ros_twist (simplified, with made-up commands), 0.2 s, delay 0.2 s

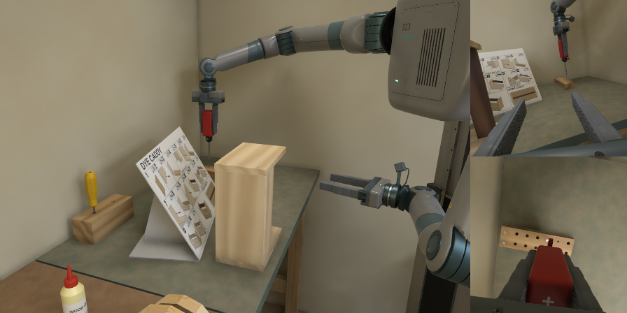R 546 -680 201, 0 -1 -100, -85 53 0, 42. L 236 -185 137, 67 -74 -1, -74 -67 0, 76. Base. Camera 733 763 538, -19 -93 -30, -98 20 0

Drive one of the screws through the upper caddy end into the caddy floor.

right_twist: {linear: {x: 0.005, y: 0.004, z: 0.005}, angular: {x: 0.00, y: 0.00, z: 0.00}}
right_gripper: {position: 0.032}
left_twist: {linear: {x: 0.000, y: 0.000, z: 0.000}, angular: {x: 0.00, y: 0.00, z: 0.00}}
left_gripper: {position: 0.076}
cmd_vel: {linear: {x: 0.000, y: 0.000}, angular: {z: 0.00}}
